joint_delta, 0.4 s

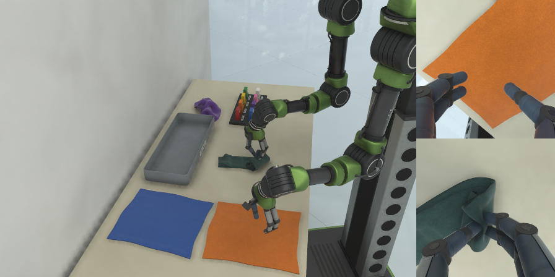R joints -19 -12 110 -24 -83 -123, 388 -141 61, -16 12 -98, -76 61 20, 1, tips 0 -13 146, 12 5 147, -12 5 147. L joints 22 2 103 -139 100 -78, 474 303 117, 0 0 -100, 41 -91 0, 52, tips 0 35 145, 12 -34 147, -12 -34 147. Torso joints 718. Base. Camera 718 1218 1080, -7 -83 -55, -99 11 -4

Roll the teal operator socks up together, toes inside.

R611599406648464288499t500514495i500489495m500489495 L500500500500500500499t500501500i500499500m500501500 B500500500
